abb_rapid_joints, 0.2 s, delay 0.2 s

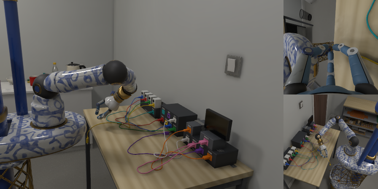R joints 46 72 71 116 -32 65 80, 324 146 77, -57 42 -71, 57 -42 -71, 15, tips 0 -15 147, 13 7 146, -13 8 147. Torso joints 513. Base. Camera 59 -1050 547, 38 88 -27, 92 -39 4
MoveAbsJ [46.4,72.3,70.9,116.2,-31.9,65.3,79.6], vmax, fine, tool0;
g_MoveTo 14.5;
Set_thumb [0.0,-15.5,146.8];
Set_index [12.9,7.4,146.4];
Set_middle [-13.3,7.8,146.7];
Set_torso [513.3];
Set_base [0.0,0.0,0.0];

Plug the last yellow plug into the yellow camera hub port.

MoveAbsJ [43.9,73.3,68.8,115.9,-33.9,66.6,77.1], vmax, fine, tool0;
Set_thumb [0.0,-15.2,147.4];
Set_index [13.2,7.5,146.5];
Set_middle [-13.4,7.7,146.7];
